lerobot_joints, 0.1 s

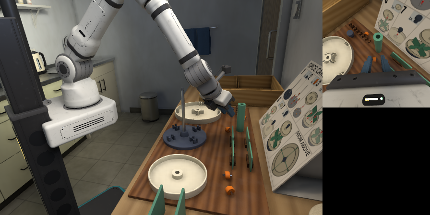R joints 66 41 109 81 31 53, 408 -494 107, 62 -12 -77, -19 -98 0, 26. Torso joints 528. Base. Camera -226 -860 428, 60 71 -38, 74 -67 -8
{"j1.pos": 65.8, "j2.pos": 40.6, "j3.pos": 108.6, "j4.pos": 81.1, "j5.pos": 31.5, "j6.pos": 52.8, "grip.pos": 23, "t1.pos": 528.4, "forward.pos": 0.0, "left.pos": 0.0, "turn_left.pos": 0.0}

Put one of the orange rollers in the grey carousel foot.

{"j1.pos": 64.8, "j2.pos": 43.9, "j3.pos": 108.7, "j4.pos": 87.7, "j5.pos": 30.6, "j6.pos": 46.2, "grip.pos": 23, "t1.pos": 528.3, "forward.pos": 0.1, "left.pos": 0.0, "turn_left.pos": 0.0}
